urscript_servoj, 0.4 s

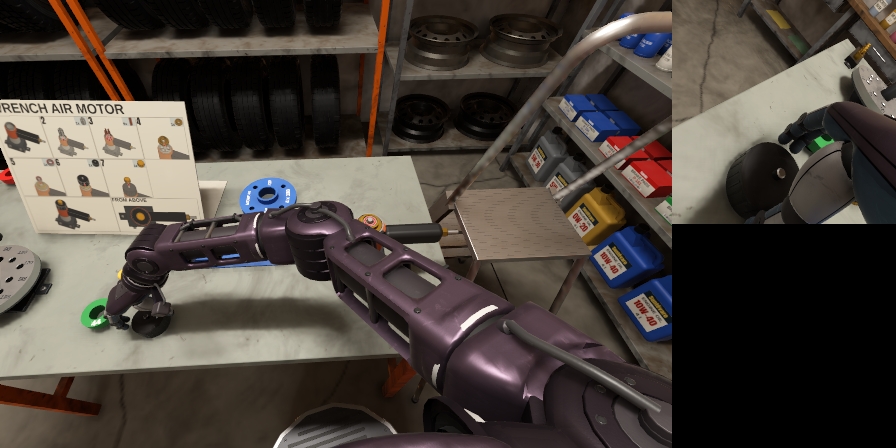R joints 67 -13 -94 61 82 -45 -19, 419 272 31, 0 0 -100, 1 100 0, 67, tips 13 0 105, 20 79 106, 5 79 105, -8 34 55, -18 33 50. Torso joints 719. Base. Camera 124 -21 582, 59 -17 -79, -28 -96 0
servoj([1.1736, -0.2210, -1.6428, 1.0575, 1.4293, -0.7814, -0.3400])
rq_move(43)
set_thumb([0.013, 0.000, 0.105])
set_index([0.020, 0.079, 0.106])
set_middle([0.005, 0.079, 0.105])
set_ring([-0.008, 0.034, 0.055])
set_little([-0.018, 0.033, 0.050])
set_torso([0.719])
set_base([0.000, 0.000, 0.0000])

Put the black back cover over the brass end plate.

servoj([1.1433, -0.2253, -1.6196, 1.0386, 1.4000, -0.7901, -0.3601])
rq_move(126)
set_thumb([0.013, 0.007, 0.104])
set_index([0.020, 0.071, 0.105])
set_middle([0.005, 0.071, 0.105])
set_torso([0.718])
set_base([0.000, 0.000, -0.0002])
